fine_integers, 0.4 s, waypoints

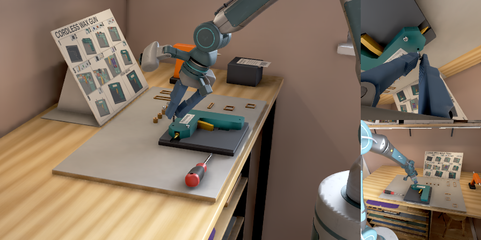R 575 -131 86, 41 -9 -91, 79 53 30, 7. Base. Camera 201 1349 628, 22 -91 -35, -97 -25 5
57542,-13089,8603,13388,23737,1773,707,0,0,0

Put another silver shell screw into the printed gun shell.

57593,-13026,8268,13360,23787,1854,1,-4,8,2
